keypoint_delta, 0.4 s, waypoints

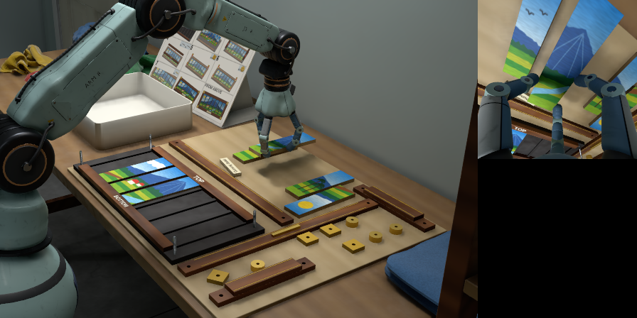R 96 689 1524, 0 100 2, 56 2 -83, 64, tips 0 -42 147, 32 20 146, -34 20 146. Base. Camera 1561, 1 43 90, 100 -2 0

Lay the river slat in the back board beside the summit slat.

R447471450509501487492500511t500510498i498493499m501495499 B500500500
